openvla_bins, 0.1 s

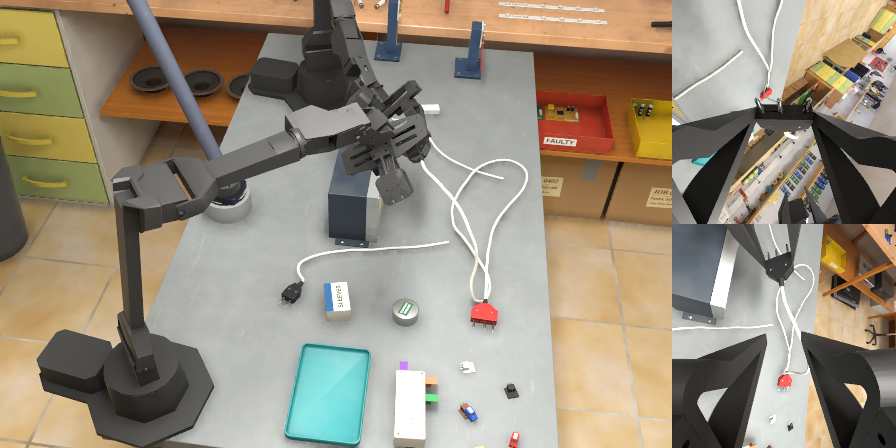R 121 -109 1315, 45 22 87, 85 -41 -33, 31. L 155 -153 1474, 58 81 -12, 67 -55 -50, 48. Camera 1107, -1 -72 -69

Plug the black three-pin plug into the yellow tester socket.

134 123 137 127 124 121 95 126 130 122 127 132 120 167
